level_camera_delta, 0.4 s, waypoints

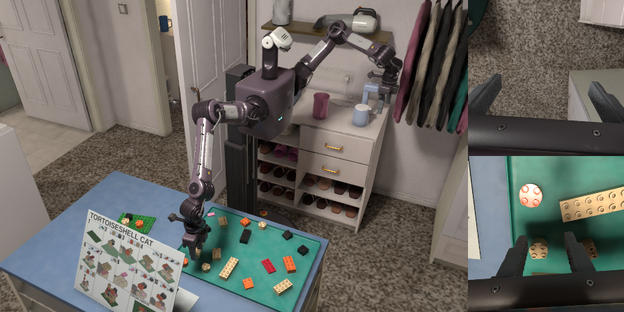R -168 1123 1003, 0 100 0, 32 0 95, 46. L 691 898 1687, 0 100 0, 57 0 82, 110. Base. Camera 2036, -2 57 82, 100 3 0

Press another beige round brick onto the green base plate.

R531514475500501500500 L500500500 B500500500
